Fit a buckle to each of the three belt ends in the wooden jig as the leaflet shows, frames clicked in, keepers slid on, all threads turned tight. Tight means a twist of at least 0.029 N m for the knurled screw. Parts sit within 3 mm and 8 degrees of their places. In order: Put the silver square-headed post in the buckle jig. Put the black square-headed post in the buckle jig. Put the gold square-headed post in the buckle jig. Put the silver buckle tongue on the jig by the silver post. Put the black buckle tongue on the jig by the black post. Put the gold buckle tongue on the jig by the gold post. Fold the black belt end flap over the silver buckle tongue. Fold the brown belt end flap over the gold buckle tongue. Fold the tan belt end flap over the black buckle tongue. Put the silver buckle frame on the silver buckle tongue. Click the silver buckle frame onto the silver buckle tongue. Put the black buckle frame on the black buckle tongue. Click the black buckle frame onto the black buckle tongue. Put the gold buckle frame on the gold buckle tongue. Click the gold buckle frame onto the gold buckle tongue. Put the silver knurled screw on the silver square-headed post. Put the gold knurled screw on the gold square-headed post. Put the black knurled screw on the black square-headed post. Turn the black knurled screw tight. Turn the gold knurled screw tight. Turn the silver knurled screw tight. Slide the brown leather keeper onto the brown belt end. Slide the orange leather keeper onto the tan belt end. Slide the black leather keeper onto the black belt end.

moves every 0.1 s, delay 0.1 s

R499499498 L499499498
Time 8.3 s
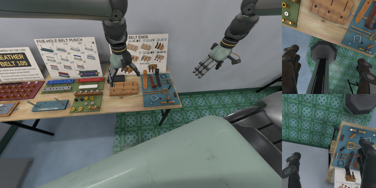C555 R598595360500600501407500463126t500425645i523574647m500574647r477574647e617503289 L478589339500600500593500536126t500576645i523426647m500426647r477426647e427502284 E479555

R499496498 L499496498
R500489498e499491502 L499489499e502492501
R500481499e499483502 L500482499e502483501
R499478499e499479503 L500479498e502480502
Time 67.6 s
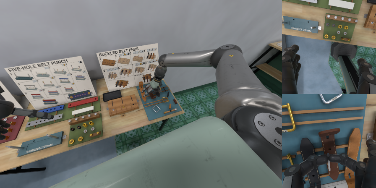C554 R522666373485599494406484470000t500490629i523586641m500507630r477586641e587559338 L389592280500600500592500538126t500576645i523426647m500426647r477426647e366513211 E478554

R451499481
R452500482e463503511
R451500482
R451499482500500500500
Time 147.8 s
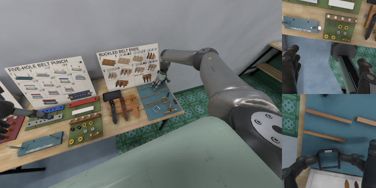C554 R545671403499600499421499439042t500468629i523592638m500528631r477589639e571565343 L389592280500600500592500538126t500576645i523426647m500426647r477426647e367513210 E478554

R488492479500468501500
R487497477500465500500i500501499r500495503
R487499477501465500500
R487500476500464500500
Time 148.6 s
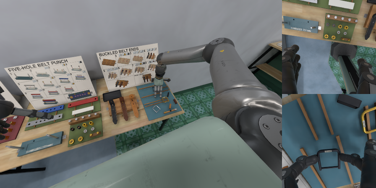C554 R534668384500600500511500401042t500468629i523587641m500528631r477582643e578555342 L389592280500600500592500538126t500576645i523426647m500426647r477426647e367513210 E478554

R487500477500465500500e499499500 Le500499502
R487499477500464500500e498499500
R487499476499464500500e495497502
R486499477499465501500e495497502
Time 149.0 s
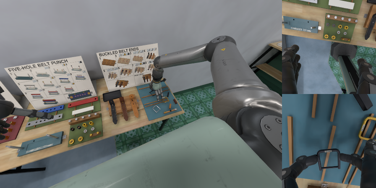C554 R528668374500600500561500421042t500468629i523587641m500528631r477582643e578553342 L389592280500600500592500538126t500576645i523426647m500426647r477426647e367513210 E478554

R487499477499465501500e497502501 Le500499501
R487499476500464500500e498507501
R487499476500464500500e497507501
R487500477499464500500e492503503
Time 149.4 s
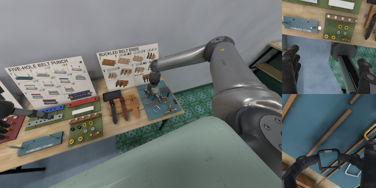C554 R522669364500600500593500464042t500468629i523587641m500528631r477582643e578553342 L389592280500600500592500538126t500576645i523426647m500426647r477426647e367513210 E478554

R487500478499465500500
R488500479500468500500
R490502482500472501500
R493507486499479500500e493507502 Le499499502
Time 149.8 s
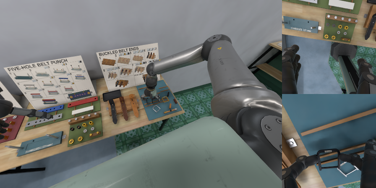C554 R516668356501600500599499513042t500468629i523587641m500528631r477582643e575552343 L389591280500600500592500538126t500576645i523426647m500426647r477426647e367512210 E478554

R496509490499487500500e495514501
R499506496500494500500e498509500
R500502499e499504500
hold
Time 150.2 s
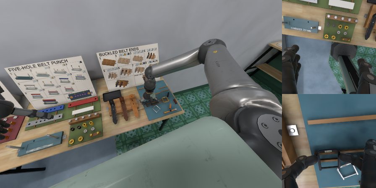C554 R515672352501600499595499530042t500468629i523587641m500528631r477582643e573557343 L389592280500600500592500538126t500576645i523426647m500426647r477426647e367513210 E478554

hold
R501501499
R501504499501500501500
R501504499
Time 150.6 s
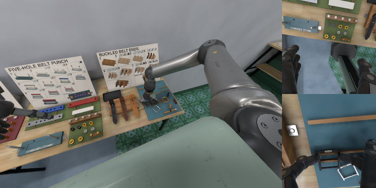C554 R515673352501600499595499530042t500468629i523587641m500528631r477582643e573557343 L389592280500600500592500538126t500576645i523426647m500426647r477426647e367513211 E478554

R501503499
R502503500
R502503500
hold
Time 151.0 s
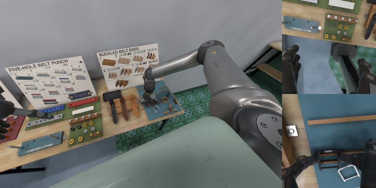C554 R514673353501600500595499530042t500468629i523587641m500528631r477584642e573558344 L389592281500600500592500538126t500576645i523426647m500426647r477426647e367513211 E478554

hold
R501500500500500500500
hold
hold
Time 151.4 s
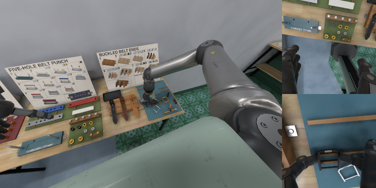C554 R514673353503600500595497530042t500468629i523587641m500528631r477584642e571557344 L389592280500600500592500538126t500576645i523426647m500426647r477426647e367513211 E478554

hold
hold
R501499499500500500500
hold
hold
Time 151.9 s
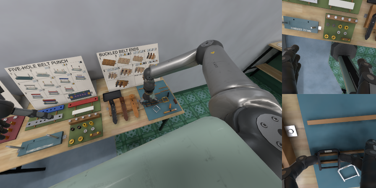C554 R514673352503600500595497530042t500468629i523587641m500528631r477583642e571557344 L389592280500600500592500538126t500576645i523426647m500426647r477426647e367513211 E478554

hold
Rt500503499i500503498m500494498r500499500
Rt500501500i500501499m500498500
Rt500499500i500501500m500501500r500501500
Rr500500501
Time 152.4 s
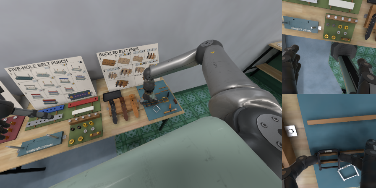C554 R514673352503600500595497530042t500468629i523586642m500528631r477583642e571557344 L389592280500600500592500538126t500576645i523426647m500426647r477426647e367513211 E478554

Rt500498500m500502500r500500501
Rt500498500m500502500r500499500
Rt500496501i500499501m500504501r500501499
Ri500498502m500503500
Ri500498501r500499500
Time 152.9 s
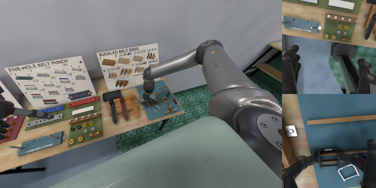C554 R514673352503600500595497530046t500466629i523588641m500531631r477584642e571557344 L389592280500600500592500538126t500576645i523426647m500426647r477426647e367513211 E478554

Rt500499500i500501500
Ri500502499r500498501
Rr500498501
hold
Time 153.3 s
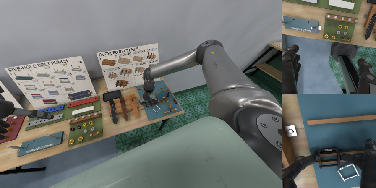C554 R514673352503600500595497530051t500464630i523586642m500533631r477584642e571557344 L389592280500600500592500538126t500576645i523426647m500426647r477426647e367513211 E478554

hold
Rr500498501
R501500500500500502500
R501500500500500503500
hold
Rr500498502
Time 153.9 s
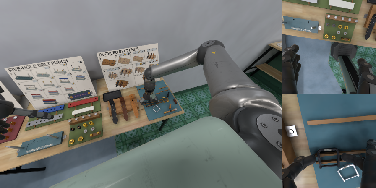C554 R514673353501600500595499530051t500464630i523588641m500533631r477584642e573557344 L389592280500600500592500538126t500576645i523426647m500426647r477426647e367513211 E478554

hold
R501501499r500497502
R502500499r500497501
R502497499r500498501
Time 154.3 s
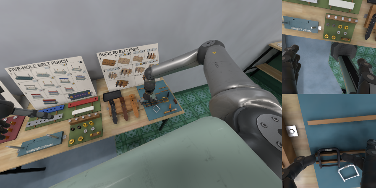C554 R514673353501600500595499530051t500464630i523588641m500533631r477584642e573557344 L389592280500600500592500538126t500576645i523426647m500426647r477426647e367513211 E478554

R502494499500503501500r500498501
R503491498500510501500r500498501
R505491496500520501500t500501500i500506496r500508495
R507494494500528500500i500510492r500513492
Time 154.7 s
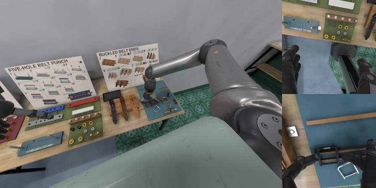C554 R515671352501600500597499524051t500464630i523588641m500533631r477582643e574556343 L389592280500600500592500538126t500576645i523426647m500426647r477426647e367513210 E478554

R507498493500532500500r500513492
R507499494500533500500i500508494r500512491
R508499495500533500500t500501500i500506495r500509493
R508499494500534500500r500507494
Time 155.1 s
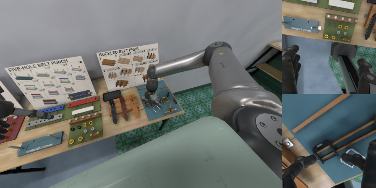C554 R518669350500600500598500478050t500465630i523594637m500533631r477595635e579558342 L389592280500600500592500538126t500576645i523426647m500426647r477426647e367513211 E478554

R507499493501534500500i500504497e508503497
R508500494501534500500i500504496r500502498e507503497
R507500494500534500500e507504497
R508500494500534500500i500504497e509505496
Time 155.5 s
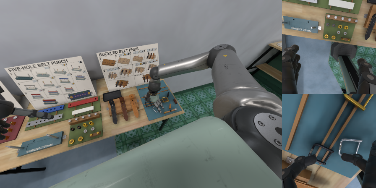C554 R521669348500600500574500433049t500466630i523597634m500533631r477602630e584560340 L389592280500600500592500538126t500576645i523426647m500426647r477426647e367513211 E478554

R507499494500534500500i500503498e509505496
R507499493500534500500e509504496
R508499494500533500500i500504496e509502496
R508499494500533500500i500504496
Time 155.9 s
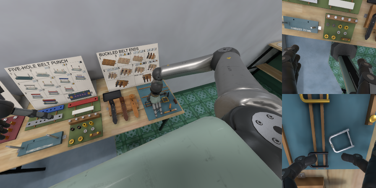C554 R524669345500600500531500405049t500466630i523599633m500533631r477602629e588562338 L389592280500600500592500538126t500576645i523426647m500426647r477426647e367513211 E478554

R508500494500534500500
R507500494500534500500
R507500494499534501500
R508500494499533501500
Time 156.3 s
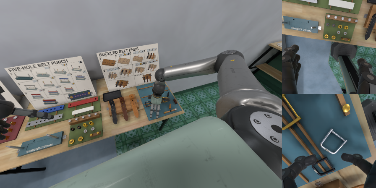C554 R527669343499600500480500402049t500466630i523602629m500533631r477602629e592564336 L389592280500600500592500538126t500576645i523426647m500426647r477426647e367513211 E478554

R507499494500531500500
R506500495500528500500e504499498
R505502496500523500500e502499499
R504503496499516500500e502503498
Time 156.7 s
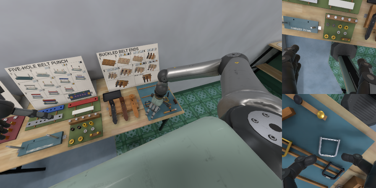C554 R530669341498600500438499422049t500466630i523602629m500533631r477602629e596565334 L389592280500600500592500538126t500576645i523426647m500426647r477426647e366513211 E478554

R502503497499510500500
hold
hold
hold
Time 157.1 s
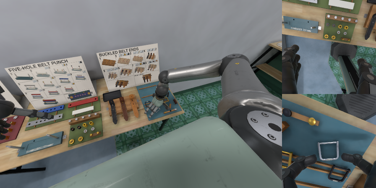C554 R531671340498600499425498433049t500466630i523602629m500533631r477602629e597566333 L389592280500600500592500538126t500576645i523426647m500426647r477426647e367513211 E478554

R500505499501501500500
R501512499
R501513499
R501510499
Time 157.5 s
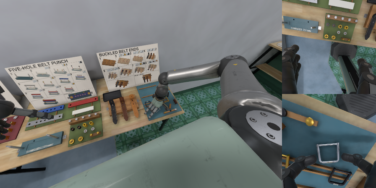C554 R531674340499600500425499434049t500466630i523602629m500533631r477602629e596567333 L389592281500600500592500538126t500576645i523426647m500426647r477426647e367513211 E478554

R500506499
hold
hold
Rt500501499m500498499
Rt500505499m500495499
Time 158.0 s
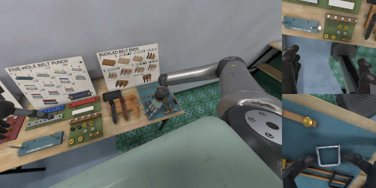C554 R531677340498600500425499434049t500466630i523602629m500533631r477602629e595569333 L389592281500600500592500538126t500576645i523426647m500426647r477426647e367513211 E478554

hold
Rm500495500
Rt500498501m500499500
Rt500500501i500497503m500495498r500498502
Rt500501500i500494505r500495504
R501498499t500502499i500494505m500495498r500494505
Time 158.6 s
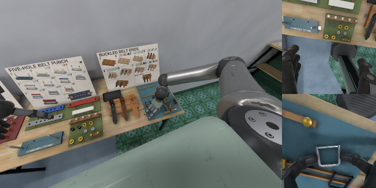C554 R531677340498600500425499434044t500467630i523602630m500529630r477601630e596569333 L389592281500600500592500538126t500576645i523426647m500426647r477426647e367513211 E478554

R501496499t500503498i500494505r500494505
R500493499i500494505r500494505
R500490500i500493505r500493505
R502484504500501500500t500505498i500493505m500494499r500493504
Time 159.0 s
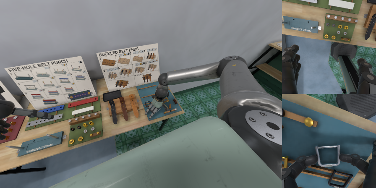C554 R531675340498600500425499434043t500468629i523594636m500528630r477595636e596568333 L389592280500600500592500538126t500576645i523426647m500426647r477426647e367513211 E478554

R505480511500503500500i500494504r500493504
R510483525500506500500i500495503r500493504
R514490537500509500500
R516495543500511500500
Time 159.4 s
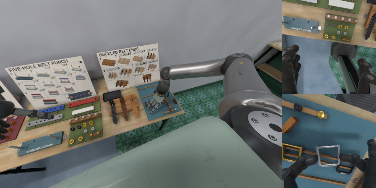C554 R534668348498600500421499439042t500468629i523587641m500529631r477586640e598564332 L389592281500600500592500538126t500576645i523426647m500426647r477426647e367513211 E478554

R517498544500511500500t500504499i500497501r500497502
R517499544500510500500e493496505
R516499544501511500500i500497501r500498501
R516499543501511499500
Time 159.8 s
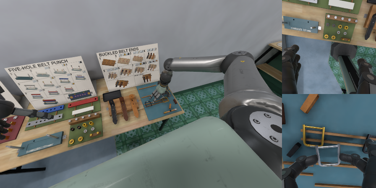C554 R541667368498600500412498453042t500468629i523584642m500529631r477583643e598563333 L389592280500600500592500538126t500576645i523426647m500426647r477426647e366513211 E478554

R516501541501510499500
R514503537501509500500
R512506530501508500500
R508510520501505500500
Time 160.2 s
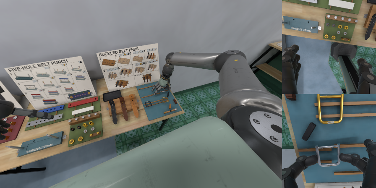C554 R547668385498600500406499466042t500468629i523582643m500528631r477582643e593563335 L389592280500600500592500538126t500576645i523426647m500426647r477426647e367513210 E478554

R504513509501502500500
R501508503
R501502499
hold
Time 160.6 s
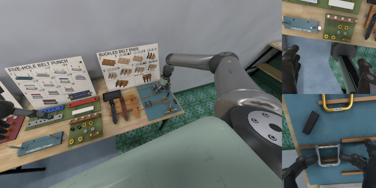C554 R549672390498600501405499469042t500468629i523583642m500528631r477582643e589566337 L389592280500600500592500538126t500576645i523426647m500426647r477426647e367513210 E478554

hold
R500502499
R500504499
R500504499
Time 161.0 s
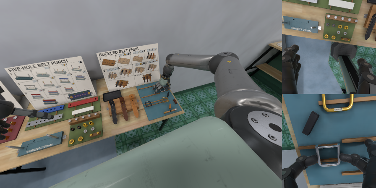C554 R549673390498600501405499469042t500468629i523584642m500528631r477582643e589566337 L389592280500600500592500538126t500576645i523426647m500426647r477426647e366513211 E478554

R500505499500500499500
hold
R499504498
R499504498
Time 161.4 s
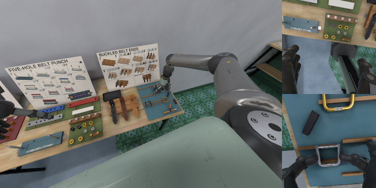C554 R549674390497600500405497470042t500468629i523585641m500528631r477582643e588567337 L389592281500600500592500538126t500576645i523426647m500426647r477426647e366513211 E478554

hold
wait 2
R500499499500500500500
hold
hold
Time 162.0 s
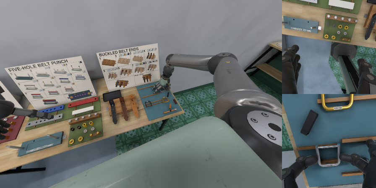C554 R549674390496600499405496470042t500468629i523585641m500528631r477582643e588567337 L389592280500600500592500538126t500576645i523426647m500426647r477426647e367513211 E478554

hold
hold
R500499499500500500500
hold
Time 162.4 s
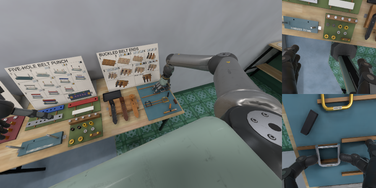C554 R549674390496600499405496470042t500468629i523584641m500528631r477582643e588567337 L389592280500600500592500538126t500576645i523426647m500426647r477426647e367513210 E478554

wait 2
Rt500503499m500495498
Rt500501500i500499500m500498500
Rt500499500i500501500m500501500
Ri500501500
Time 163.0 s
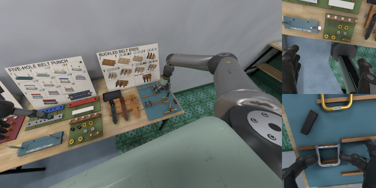C554 R548674390496600499405496470043t500468629i523584641m500528631r477582643e588567337 L389592280500600500592500538126t500576645i523426647m500426647r477426647e367513210 E478554

Rt500498500i500500501m500502500
Ri500499500m500502500
Rt500497501i500500499m500503501
hold
Ri500499500
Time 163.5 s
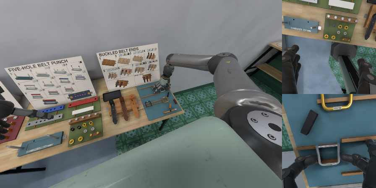C554 R548674390496600499405496470047t500466629i523585641m500531631r477582643e588567337 L389592280500600500592500538126t500576645i523426647m500426647r477426647e367513210 E478554

Rm500501500
Rt500499500i500498501
hold
Ri500498502
Ri500498502
R501495498501500498500
R501491498502500497500
R501488498
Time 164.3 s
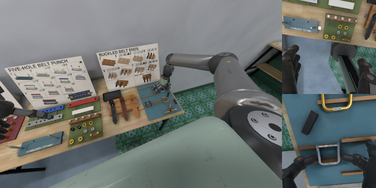C554 R549672390498600500405498470050t500464630i523584642m500532631r477582643e589566337 L389592280500600500592500538126t500576645i523426647m500426647r477426647e367513210 E478554

R501487498i500508495r500508495
R501491499t500501500i500513492r500513492
Ri500515490r500513492
Ri500511492r500510493
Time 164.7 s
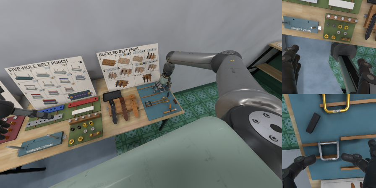C554 R549668389499600501405499470050t500465630i523592638m500532631r477590638e590564337 L389592280500600500592500538126t500576645i523426647m500426647r477426647e366513211 E478554

Rt500501500i500508494r500508494
Ri500505496r500507495
hold
R499499499i500501499r500503498
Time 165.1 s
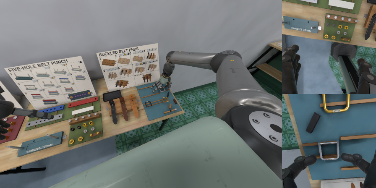C554 R549669389499600501405499470049t500465630i523602630m500532631r477601631e590564337 L389592280500600500592500538126t500576645i523426647m500426647r477426647e367513210 E478554

R499499498
hold
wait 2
Rt500499501m500501501r500499500
Rt500492509i500495503m500509508r500494505
